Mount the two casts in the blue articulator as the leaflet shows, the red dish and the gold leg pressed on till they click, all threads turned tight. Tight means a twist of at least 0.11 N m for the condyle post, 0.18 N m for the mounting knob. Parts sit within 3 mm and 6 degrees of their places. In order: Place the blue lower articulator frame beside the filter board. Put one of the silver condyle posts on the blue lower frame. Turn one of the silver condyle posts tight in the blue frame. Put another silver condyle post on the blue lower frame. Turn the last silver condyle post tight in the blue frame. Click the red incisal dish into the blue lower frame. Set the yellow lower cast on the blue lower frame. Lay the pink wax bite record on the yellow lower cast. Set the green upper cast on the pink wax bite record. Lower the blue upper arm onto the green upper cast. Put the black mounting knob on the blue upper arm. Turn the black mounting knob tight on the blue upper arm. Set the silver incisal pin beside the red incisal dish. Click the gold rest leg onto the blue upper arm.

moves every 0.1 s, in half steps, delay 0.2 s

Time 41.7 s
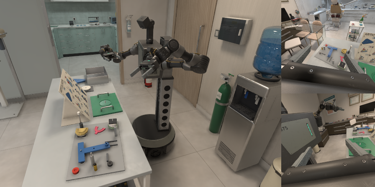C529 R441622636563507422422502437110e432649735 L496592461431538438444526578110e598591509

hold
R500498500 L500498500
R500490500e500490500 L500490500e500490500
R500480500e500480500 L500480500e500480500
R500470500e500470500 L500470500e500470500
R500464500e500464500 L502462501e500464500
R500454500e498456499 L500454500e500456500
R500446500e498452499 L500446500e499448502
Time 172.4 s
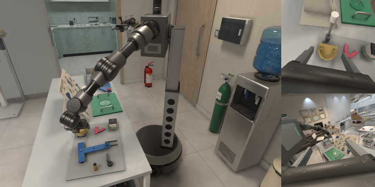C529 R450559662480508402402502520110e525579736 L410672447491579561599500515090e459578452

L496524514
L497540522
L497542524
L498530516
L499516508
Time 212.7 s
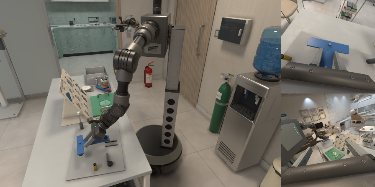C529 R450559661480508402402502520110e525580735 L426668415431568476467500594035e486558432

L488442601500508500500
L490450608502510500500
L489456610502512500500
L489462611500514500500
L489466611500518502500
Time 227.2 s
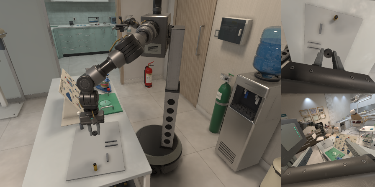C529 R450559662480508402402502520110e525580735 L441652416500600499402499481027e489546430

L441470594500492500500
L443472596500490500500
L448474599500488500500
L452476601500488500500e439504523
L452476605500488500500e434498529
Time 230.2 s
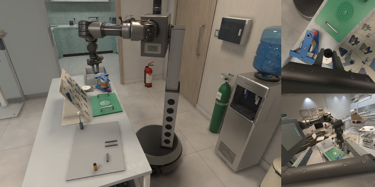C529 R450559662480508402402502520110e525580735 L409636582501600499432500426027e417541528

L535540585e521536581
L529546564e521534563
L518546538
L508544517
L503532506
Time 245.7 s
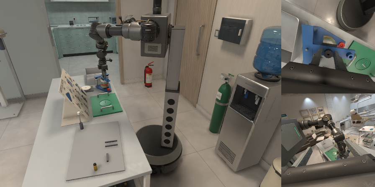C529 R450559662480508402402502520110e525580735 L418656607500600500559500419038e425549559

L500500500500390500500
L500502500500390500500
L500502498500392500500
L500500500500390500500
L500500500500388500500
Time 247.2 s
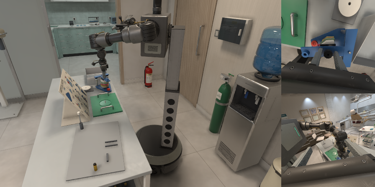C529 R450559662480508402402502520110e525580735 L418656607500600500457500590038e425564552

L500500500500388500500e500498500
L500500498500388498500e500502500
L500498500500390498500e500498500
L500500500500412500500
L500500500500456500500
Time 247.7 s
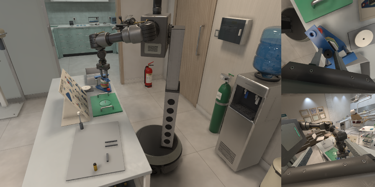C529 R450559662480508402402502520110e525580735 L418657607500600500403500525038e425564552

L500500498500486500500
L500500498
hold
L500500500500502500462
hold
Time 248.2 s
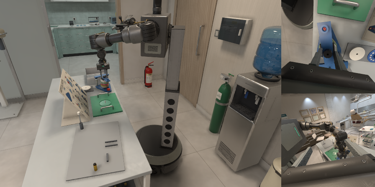C529 R450559662480508402402502520110e525580735 L418656607500600500403500475038e425565552

hold
hold
hold
L500504500
L500510500500506500500
L500510500500544500500
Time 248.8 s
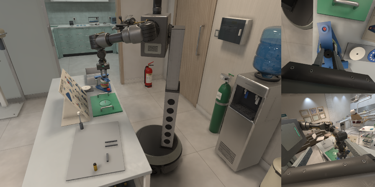C529 R450559662480508402402502520110e525580735 L418657607500600500403500476027e425565552

L500510500500584500500e499480508
L500510500500606500500e498474514
L500510500500612500500e499474512
L500510500500612500500e500474514
L500510500500612500500
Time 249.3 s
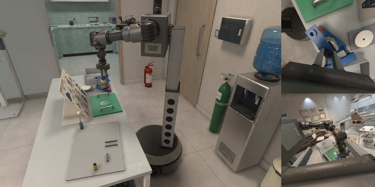C529 R451559662480508402402502520110e525579735 L418657607500600500403500524027e424561554

L500510500500612502500
L502510500500610502500
L500510500500612500500
L500510500500612500500
L502510498500614500500e503488508
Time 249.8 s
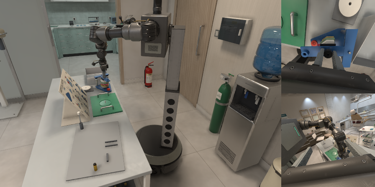C529 R451559662480508402402502520110e525579735 L418657607500600500474500597027e425553557

L502510498500612500500e502500504
L500510498500612500500e500508500
L500510498500614500500e502502502
L500510498500612500500e502504502
L502510498500612500500e500510500
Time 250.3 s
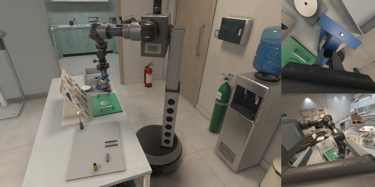C529 R451559662480508402402502520110e525580735 L418657607500600500566500575027e425550559

L500510498500612500500e500510498
L500510498500612500500e500508500
L500510498500610500500e502504500
L500510498500612500500e502504502
L500510498500612500500e502504502
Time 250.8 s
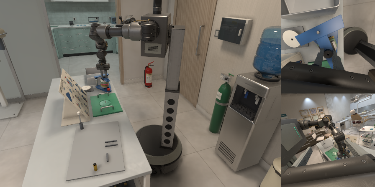C529 R451559662480508402402502520110e525580735 L418657607500600500600500496027e425550559

L500510498500612500500e502504500
L500510498500612500500e503498506
L500510498500606500500
L500504500500570500500
L500500500500530500500
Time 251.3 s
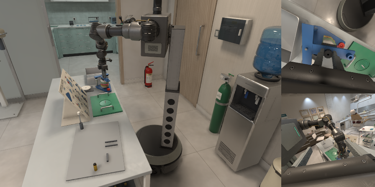C529 R451559662480508402402502520110e525579735 L418657607500600500544500410027e425549560

hold
hold
hold
L500500498500500502511
hold
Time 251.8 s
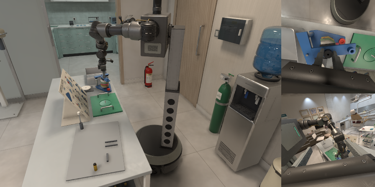C529 R450559662480508402402502520110e525579735 L418657607501600500524500403027e426547561

hold
hold
L500500500500492500500
L500500500500456500500
L500500500500416500500
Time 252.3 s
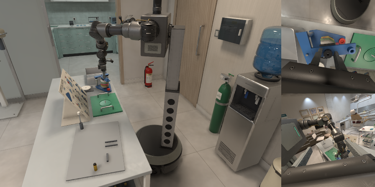C529 R450559662480508402402502520110e525579735 L418657607500600500524500403038e426546561

L500500500502394500500
L500500500502390500500
L500500498500388500500
L500500500500388500500
L500500500500392500500
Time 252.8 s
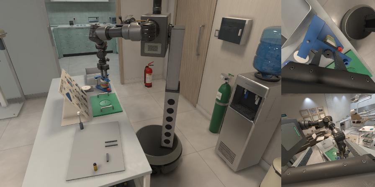C529 R450559662480508402402502520110e525579735 L418657607500600500586500449038e424552557

L502500500500390500500
L500500500500390500500
L500500500500390500500
L500500498500390500500
L500500498500390500500e502524496
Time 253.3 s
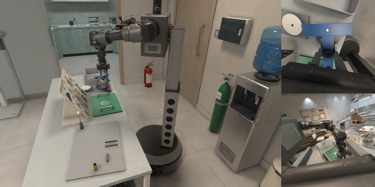C529 R450559662480508402402502520110e525579735 L418657607500600500594500533038e424560554

L500502498500388500500e500510498
L500500500500390500500e500498502
L502500500500390500500e500500502
L500498502500390500500e500494500
L500500500500390500500
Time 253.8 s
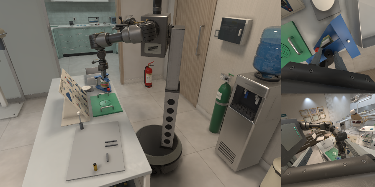C529 R450559662480508402402502520110e525580735 L418657607500600500515500599038e425564552

L500498500500388500500e500498498
L502502498500390500500e500500498
L500500500500390500500e500496500
L500500500500390498500e500498502
L500498500500390498500e500498500
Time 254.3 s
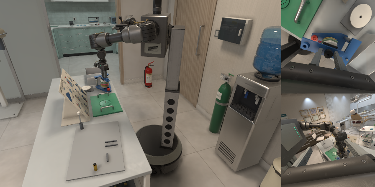C529 R450559662480508402402502520110e525580735 L418657607499600500426500568038e425564552

L500500500500388500500e500498500
L500500500500396500500
L500500500500432500500
L500500498500474500500
hold
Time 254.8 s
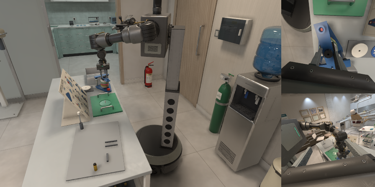C529 R450559662480508402402502520110e525580735 L418657607500600500402500481038e425564552

L500500500500500500500
hold
hold
L502500500500500500462
hold
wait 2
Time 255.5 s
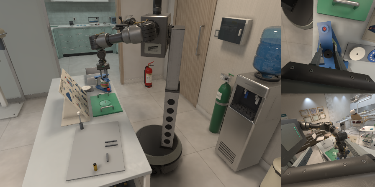C529 R450559662480508402402502520110e525580735 L418657607500600500403500475037e425565552

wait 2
L500502498
L500508498
L500510500500524500500
L500510500500566500500e499482510
L500510500500598500500
L500510498500612500500
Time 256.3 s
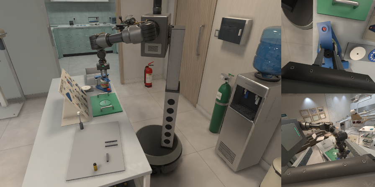C529 R451559662480508402402502520110e525580735 L418657607500600500402500481027e425565552

L500510498500614500500
L500510498500612502500
L500510498500614502500
L500510500500614502500e503470523
L500510500500614500500
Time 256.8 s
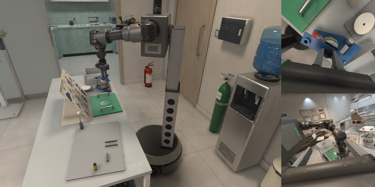C529 R451559662480508402402502520110e525580735 L418657607500600500425500567027e424558554

L500510498500614500500
L500510498500612502500
L500510498500614502500e503490512
L500510498500614500500e500506502
L500510498500614500500e498514498
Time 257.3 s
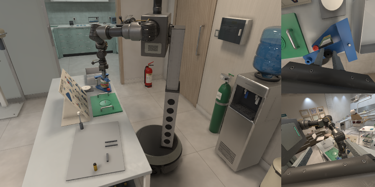C529 R451559662480508402402502520110e525579735 L418657607500600500515500599027e425550559

L500510498500614500500e500510500
L500510498500612500500e502504504
L500510498500614500500e502504504
L500510498500614502500e500508502
L500510498500602502500e500508498
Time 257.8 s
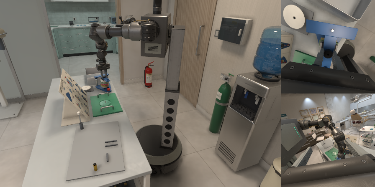C529 R451559662480508402402502520110e525580735 L418657607500600500591500542027e425550559

L500510498500584500500e502502504
L500510498500570500500e500510502
L500510498500564500500
L500510498500564500500e500508500
L500508498498564500500e502508500
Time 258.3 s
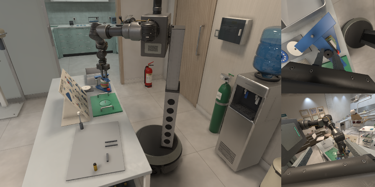C529 R451559662480508402402502520110e525580735 L418657607500600501595500468027e425550559

L500504498498550500500e502504502
L500498498500526500500
L500496498
hold
hold
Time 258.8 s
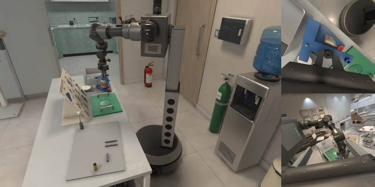C529 R450559662480508402402502520110e525580735 L417657607500600500569500427025e425550559

hold
L502496498500502500514
hold
hold
L500498498
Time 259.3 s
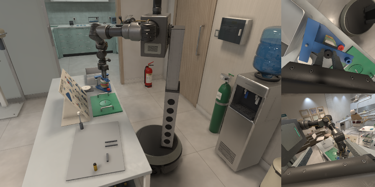C529 R450559662480508402402502520110e525580735 L417657607500600500568500427025e425550559

L500488500
L500468500
L496448496500494502500
L491440487499484506500
L485444472499474510500
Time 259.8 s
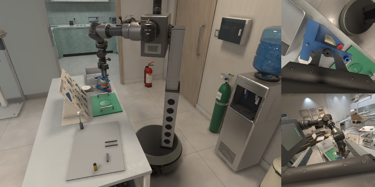C529 R450559662480508402402502520110e525580735 L418654607500600500568500426039e425547558

L479452455499466512500
L473462440499464512500
L470468432498462514500
L472476430500464514500
L476478431502464514500
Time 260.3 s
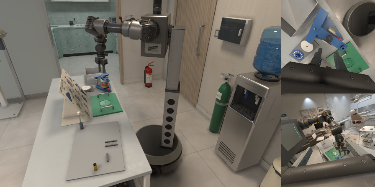C529 R450559662480507402402502520110e525580735 L413641599492600498582506444039e422537549

L478482429502464514500
L480486427502464514500
L480488427502464514500e494484443
L482488425504464515500e496486443
L484490426506464515500e498488443
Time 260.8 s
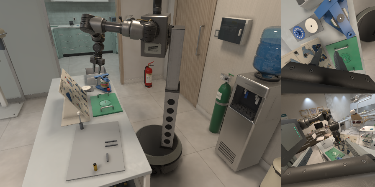C529 R450559662480507402402502520110e525580735 L407635581480598496595518473039e419533534

L487492422506464515500
L489492424506464515500
L491492424506464515500
L491494422508466517500
L493496425510466517500
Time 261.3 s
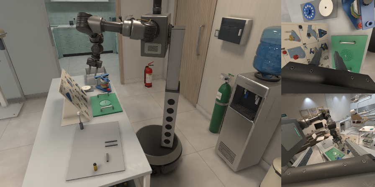C529 R450559662480508402402502520110e525580735 L403633564470595493595530502039e418530519

L497498423510466517500
L499498423510466515500
L499498423512468516500
L499498425512468517500e515502439
L501500424514466518500e517504442
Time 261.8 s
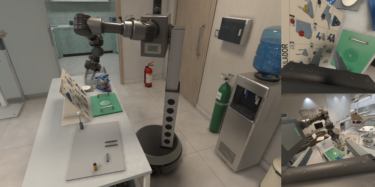C529 R450559662480508402402502520110e525580735 L402632542458590490583543537039e420531503

L505500424514468518500
L507502422514468518500
L507502424514470518500
L507502424516468518500e538534418
L509502424518470518500
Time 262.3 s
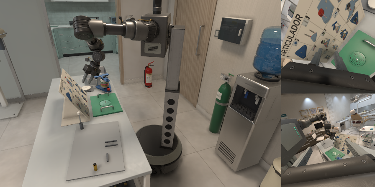C529 R450559662480507402402502520110e525580735 L402632523448585487561547563039e425533486

L511504425518470520500e557544406
L512506427518472520500e569544405
L515508425520472518500e591542396
Re500502500 L515508425520472518500e609536390
L516508433520474518500e623536395
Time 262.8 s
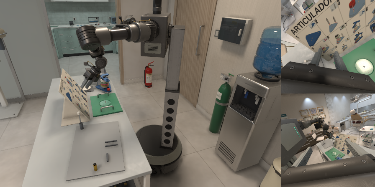C529 R450559662480508402402502520110e525579735 L404633504439577485534543584039e438543463

L515506439518476518500e632536406
L515508441518480516500e632530423
L512504445518482516500e611518446
L510504449518482516500e581510465
L510506447518482518500e559510479
